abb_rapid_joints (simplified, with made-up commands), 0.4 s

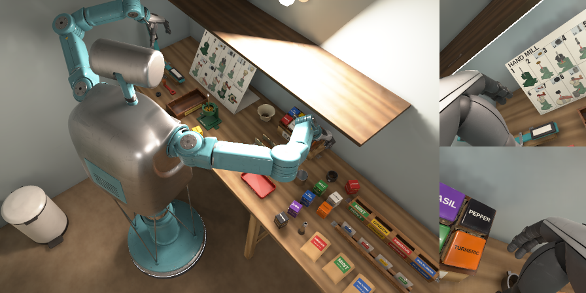R joints 106 73 -118 86 57 -55 73, 523 -558 948, -1 0 -100, 72 -70 -1, 64, tips 15 7 125, 24 86 126, 6 86 125. L joints 131 58 -98 112 85 -81 54, 494 263 1201, 0 0 -100, -100 0 0, 96, tips 15 12 123, 21 -106 124, 4 -106 125. Torso joints 325. Base. Camera -390 -663 2069, 49 33 -81, 56 -83 -1
T_ROB_R: MoveAbsJ [106.4,73.0,-118.4,86.0,57.2,-55.1,73.1], v10, fine, tool0;
T_ROB_R: g_MoveTo 64.1;
T_ROB_R: Set_thumb [15.3,7.3,124.9];
T_ROB_R: Set_index [23.6,86.4,125.7];
T_ROB_R: Set_middle [6.3,86.5,125.2];
T_ROB_L: MoveAbsJ [130.8,58.4,-98.5,111.6,84.8,-80.6,53.7], v10, fine, tool0;
T_ROB_L: g_MoveTo 96.0;
T_ROB_L: Set_thumb [15.2,12.0,123.1];
T_ROB_L: Set_index [21.2,-105.7,124.2];
T_ROB_L: Set_middle [4.1,-106.2,125.3];
Set_torso [324.7];
Set_base [0.0,0.0,0.0];

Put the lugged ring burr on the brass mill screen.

T_ROB_R: MoveAbsJ [96.8,71.8,-117.5,65.4,68.7,-38.9,56.5], v300, fine, tool0;
T_ROB_R: g_MoveTo 63.8;
T_ROB_R: Set_thumb [15.3,7.3,125.1];
T_ROB_R: Set_index [23.5,86.6,125.7];
T_ROB_R: Set_middle [6.5,87.0,125.2];
